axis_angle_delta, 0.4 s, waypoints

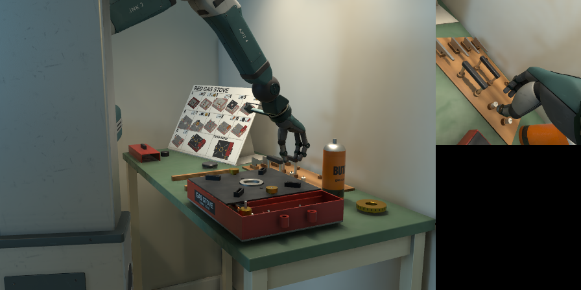R 390 -560 91, 0 0 -100, 49 -87 0, 30, tips 15 24 124, 21 69 125, 4 69 125. Base. Camera -884 -232 383, 98 -9 -19, -9 -100 -1

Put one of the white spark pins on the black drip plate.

position: 0.0 -0.1 -5.0; rotation: 0.08 -0.92 -0.37 0.2; gripper: 3.0; thumb: 0.1 0.1 0.0; index: 0.0 0.0 0.0; middle: 0.0 0.1 0.0
base: 0.0 0.0 0.0
